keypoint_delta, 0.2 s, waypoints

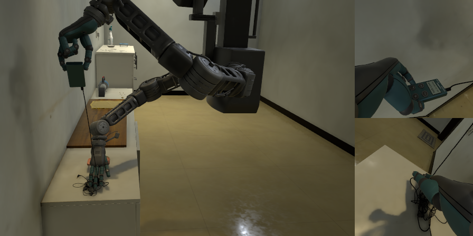R -321 689 1370, -1 99 17, 7 17 -98, 29, tips 55 104 74, 27 143 97, 4 153 102, -18 145 97. L -285 127 932, 11 93 -34, 98 -4 20, 25, tips 17 -20 124, 16 -75 126, 6 -45 63, -10 -43 55. Base. Camera 715, 1 28 96, 100 -4 0

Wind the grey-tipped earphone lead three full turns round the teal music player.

R500500500500501496499499505t500500500i500500501m500500500r500500500 L499483500485501497515499503t501474493i502528492m500500500r500501501 B500500500
